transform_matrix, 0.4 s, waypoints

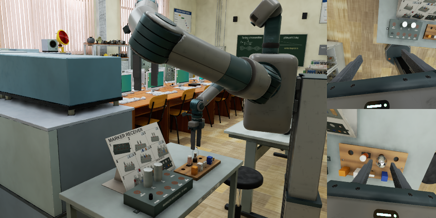R 441 -387 122, 0 0 -100, -24 -97 0, 58. L 454 299 580, 0 0 -100, 0 -100 0, 128. Base. Camera 28 1200 709, 36 -91 -21, -93 -37 2
right matrix: 0.971 -0.238 -0.004 0.441 -0.238 -0.971 -0.004 -0.387 -0.003 0.004 -1.000 0.122; gripper: 0.058
left matrix: 1.000 0.000 -0.001 0.454 0.000 -1.000 0.001 0.299 -0.001 -0.001 -1.000 0.580; gripper: 0.128
base: 0.000 0.000 0.000

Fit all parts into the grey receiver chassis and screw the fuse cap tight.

right matrix: 0.971 -0.237 -0.001 0.441 -0.238 -0.971 -0.002 -0.386 0.000 0.002 -1.000 0.074
left matrix: 1.000 0.000 -0.002 0.454 0.000 -1.000 0.000 0.299 -0.002 0.000 -1.000 0.580
